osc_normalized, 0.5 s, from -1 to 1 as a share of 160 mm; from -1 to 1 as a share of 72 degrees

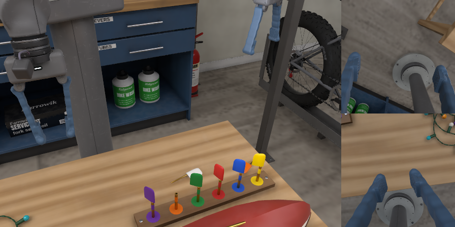R 495 -233 145, 22 -5 -97, -24 -97 0, 40. L 506 379 194, 1 0 -100, 15 -99 0, 124. Camera 1018 -319 532, -66 48 -58, 59 81 0

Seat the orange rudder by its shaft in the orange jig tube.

[-0.243, -0.302, 0.081, 0.033, 0.121, 0.001, 0.35, 0.000, 0.000, 0.000, 0.000, 0.000, 0.000, -1.00]
